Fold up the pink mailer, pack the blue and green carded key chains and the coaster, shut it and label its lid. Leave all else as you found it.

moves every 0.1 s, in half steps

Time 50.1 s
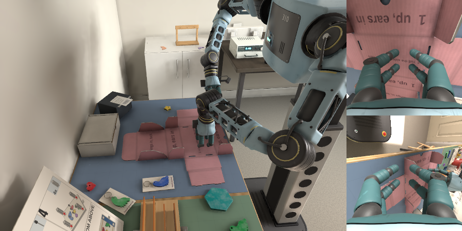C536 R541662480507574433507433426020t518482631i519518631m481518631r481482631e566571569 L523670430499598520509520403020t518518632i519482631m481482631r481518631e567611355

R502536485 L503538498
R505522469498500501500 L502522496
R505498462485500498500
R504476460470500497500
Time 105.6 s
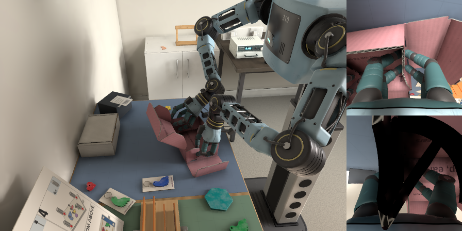C536 R496663454424560475531500405028t518485629i519530628m481528627r481480629e535590532 L520670415473596496516500401000t518506629i519493628m481493628r481508628e566605348

R505502501i500503503m500492505r500508502 Li501519489m501511494r501490495
R508502502t500502501r500502501 Li501519489m501511494r501490495
R509504504t500499500m500490501r500504500 Lt500488495i501519489m501511495r501489496
R508504502t501502499i500497500m500499499r500503499 Li501519489m501510495r501489496
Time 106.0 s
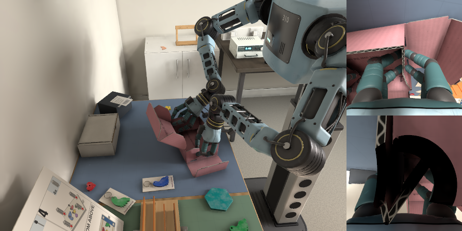C536 R497664454424560475531500405031t518485631i519533631m481519631r481485631e535590532 L520670415473596496516500401000t518506629i519493628m481493628r481508628e566605348

R507504503t501506498i500490499m500495498r500510497 Li501519489m501510495r501489496
Rt500510496i500484497m500490495r500515494 Lt500488494i501519489m501511494r501489495
R503504501t500510496i500483496m500488495r500515493 Li501519489m501511494r501489495
Rr500513494 Li501519489m501511494r501489495
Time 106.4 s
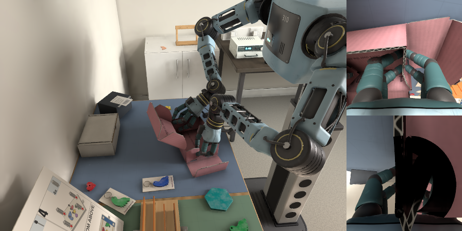C536 R497664455424560476530500405018t519491629i519525630m481512628r481491629e535591533 L520670415473596496516500401000t518506629i519493628m481493628r481508628e566605348

R502504496t500507497i500488497 Li501519489m501511494r501489495
R504506495 Li501519489m501511495r501489495
R504508495m500494498 Li501519489m501511495r501489495
R504510495 Li501519489m501511494r501489495
